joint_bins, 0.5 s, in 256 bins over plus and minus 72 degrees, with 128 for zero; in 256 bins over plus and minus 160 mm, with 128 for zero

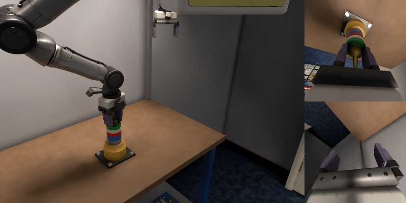R joints 81 14 -100 98 -101 80 -94, 460 18 438, 0 0 -100, 0 100 0, 94. L joints 5 61 -74 117 23 -60 -69, 171 300 173, 0 0 -100, 65 -76 0, 42. Torso joints 732. Base. Camera -655 354 647, 87 -22 -43, -24 -97 2

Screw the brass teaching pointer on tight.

128 128 128 128 128 128 128 255 128 131 129 134 129 125 129 189 128 128 128 128
